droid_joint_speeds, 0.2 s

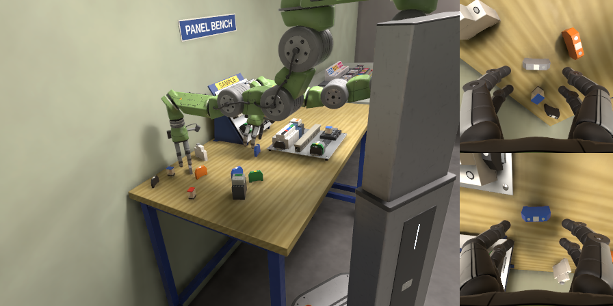R joints -35 14 47 39 147 106 50, 545 129 71, 16 13 -98, -65 76 -1, 83, tips 19 -50 146, 18 50 147, -18 50 146, -18 -50 146. L joints 28 26 48 17 36 -111 -4, 571 458 71, 0 0 -100, -98 21 0, 84, tips 19 50 147, 18 -50 147, -18 -50 147, -18 49 147. Torso joints 808. Base. Camera -576 737 614, 83 -36 -42, -44 -89 -10

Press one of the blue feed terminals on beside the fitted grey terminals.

[0.00, 0.01, -0.05, 0.00, 0.03, -0.06, 0.02, 0.38, 0.000, 0.026, 0.000, 0.000, -0.013, 0.000, 0.000, -0.019, 0.000, 0.000, 0.021, 0.001, 0.00, 0.00, 0.00, 0.00, 0.00, 0.00, 0.00, 0.33, 0.000, 0.000, 0.000, 0.000, 0.000, 0.000, 0.000, 0.000, 0.000, 0.000, 0.000, 0.000, 0.000, 0.000, 0.000, 0.00]
